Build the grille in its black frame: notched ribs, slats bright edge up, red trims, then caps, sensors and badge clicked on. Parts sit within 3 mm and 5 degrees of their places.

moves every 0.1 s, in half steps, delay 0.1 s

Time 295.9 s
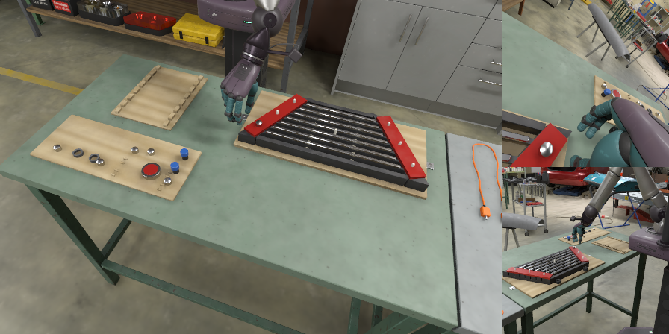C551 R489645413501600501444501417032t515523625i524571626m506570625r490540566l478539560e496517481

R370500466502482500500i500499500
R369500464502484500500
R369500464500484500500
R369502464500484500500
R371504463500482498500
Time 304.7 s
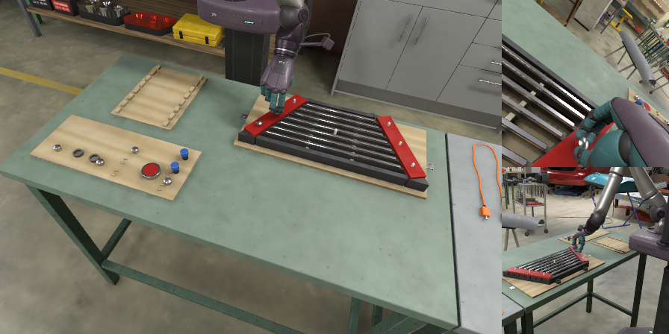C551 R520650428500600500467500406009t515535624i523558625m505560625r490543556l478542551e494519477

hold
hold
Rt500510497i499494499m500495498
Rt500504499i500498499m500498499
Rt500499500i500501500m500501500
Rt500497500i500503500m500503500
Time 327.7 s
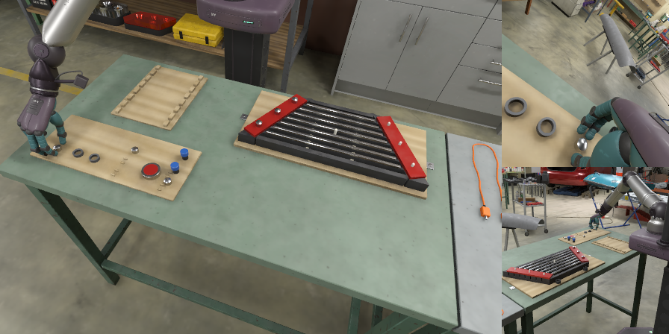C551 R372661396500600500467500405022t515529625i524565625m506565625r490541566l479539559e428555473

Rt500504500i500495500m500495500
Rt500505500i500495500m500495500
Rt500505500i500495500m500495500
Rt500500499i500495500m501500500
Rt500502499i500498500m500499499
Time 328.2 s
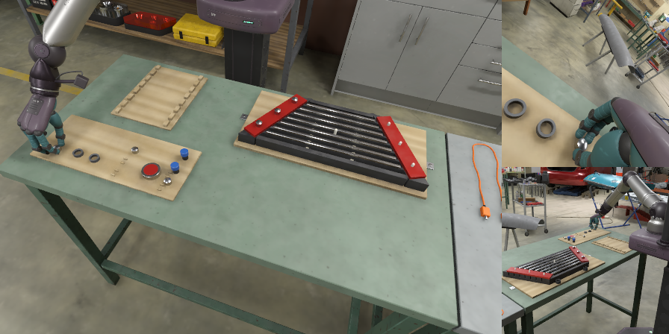C551 R372661396500600500467500406012t515533625i524559626m506560626r490541566l479539559e428555473

Rt500508498i499498499m500496498
R502488502t501514496i499497498m500494497r500500497l500500498
R502470502i499496498m500494498l501500497
R504440502i499495498r500500497
R508410503t500510497r500500497l501501497
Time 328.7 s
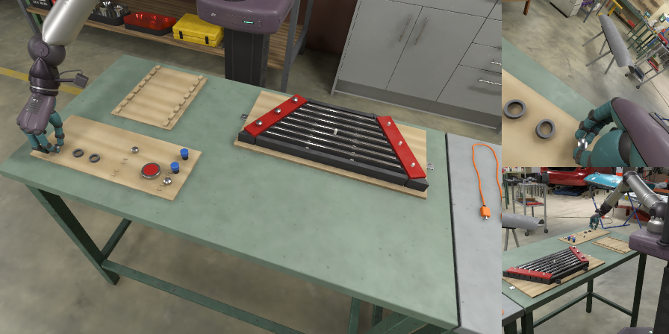C551 R372659396500600500467500406010t516535624i524559625m506560625r490541563l479539557e429552473

R533398505500498502500e542426514
R569408509500496502500r500500497l500500498e552414519
R604432511500494500500r500500497l500500498e559412524
R628458513500494500500e559420522
R638478515502494500500t501512496i499494498m500493497r500501497l500501498e557430522
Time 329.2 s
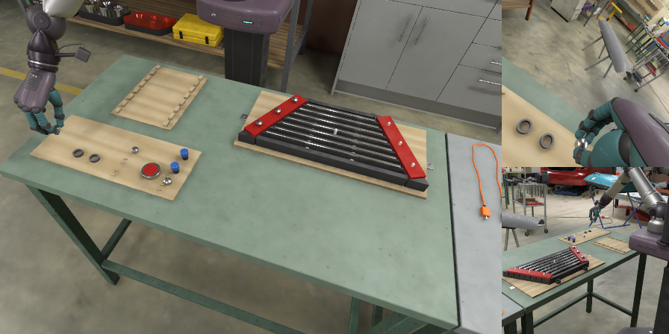C551 R384642397499600499469499405010t515535624i524559625m506560626r490540559l479540554e439535477

R645490517502494500500t501513496l500501498
R645496517502492500500t501515496i499493498m499492497
R645498517r499501499l500501499
R643500517500494498500i498493498
R645500517500494498500m500491496r500501499
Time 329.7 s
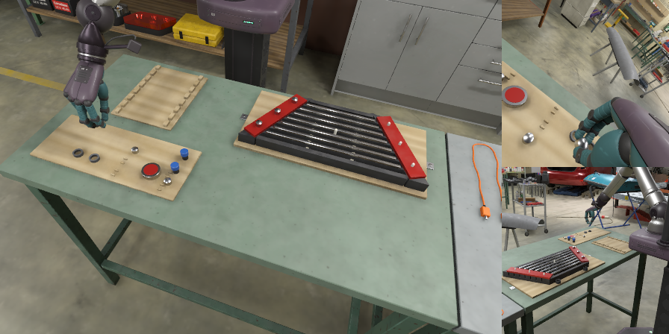C551 R413640400499600500473499404008t516535625i524558625m506560626r490542557l478541551e450524482

R645500517500492500500
R644500515502492500500
R644500515502492500500
R642500515500494500500t500512496i499494498m500493497r499501500
R643500517500494500500t500510496i499495498e556480500
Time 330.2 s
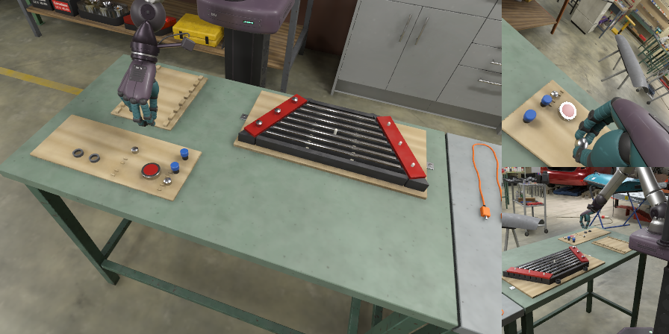C551 R443640403499600500478500402009t516535625i524558625m506560626r490542556l478542551e459518484

R643500519500494500500t500512496e566482497
R645500517500492500500t500511496e578484494
R643500517500492498500t500510497i499496499m500494498e580486494
R643500517502494498500e582490493
R643498517502494500500t499510497e584492495
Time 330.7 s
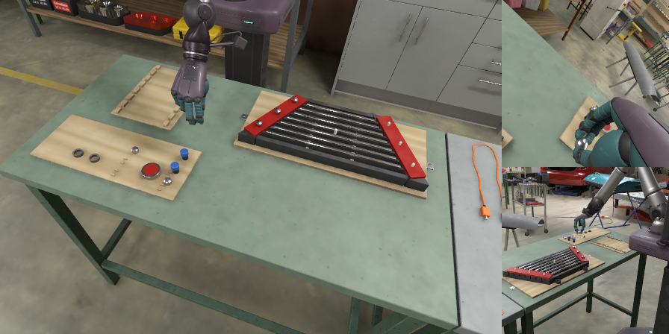C551 R473640406500600500483500402009t516535624i524558625m506560626r490543556l478542551e474515483

R643500517500494500500e584496497
R643500517500492500500
R641500517
R643498517500494500500
R643500517500494500500
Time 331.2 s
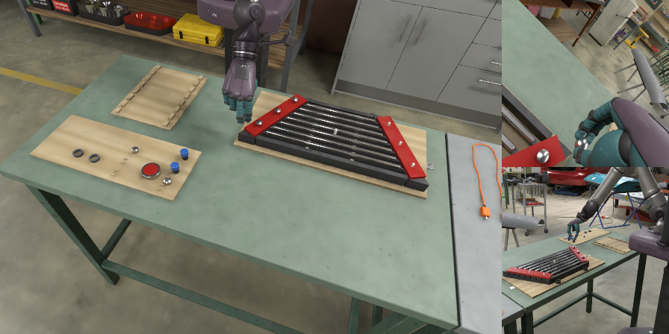C551 R502640409500600500487500401009t515535624i524558625m506560626r490543556l478542551e490514483

R643500517500492500500
R643500517500492500500
R643500517500492500500
R643498517
R643500517500494500500
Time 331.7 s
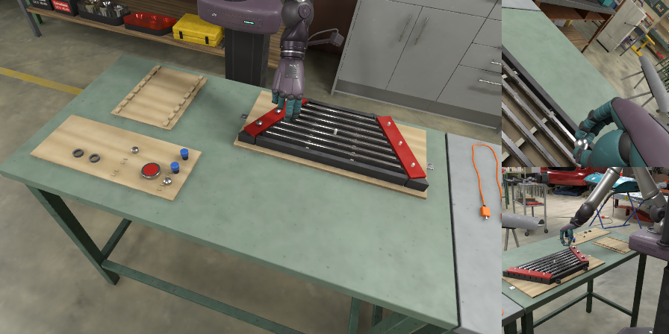C551 R532640412499600500492500400009t515535624i524558625m506560626r490543556l478542551e501517481

R643498517500494498500
R643500517500492498500
R643498517
R643498517500494500500
R643500517500492500500
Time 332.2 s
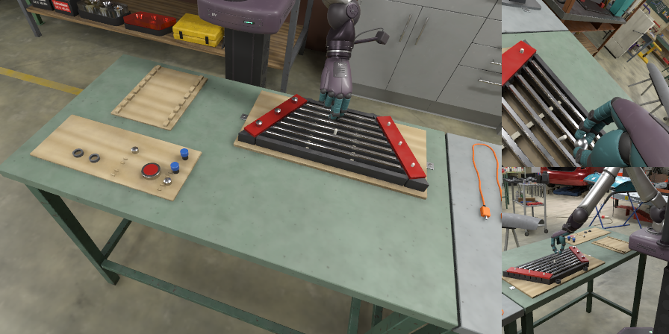C551 R561641415500600500496500400009t515535624i524558625m506560626r490543556l478542551e513524478

R641500517
R639506517500494500500e566556481
R634512516500494500500i499495498m500493497e568562481
R614522514500494498500
R580532512
